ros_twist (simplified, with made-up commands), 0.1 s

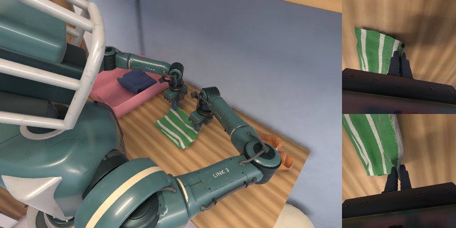R 497 -61 828, 0 12 -99, 99 -11 -1, 7. L 522 100 826, -1 -4 -100, 99 -11 -1, 4. Base. Camera 19 -340 1475, 50 47 -72, 70 -72 2

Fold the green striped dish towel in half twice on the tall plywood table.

right_twist: {linear: {x: 0.052, y: -0.007, z: 0.118}, angular: {x: -0.07, y: -0.26, z: 0.01}}
right_gripper: {position: 0.008}
left_twist: {linear: {x: 0.061, y: -0.010, z: 0.117}, angular: {x: -0.07, y: -0.25, z: -0.03}}
left_gripper: {position: 0.000}
cmd_vel: {linear: {x: 0.000, y: 0.000}, angular: {z: 0.00}}
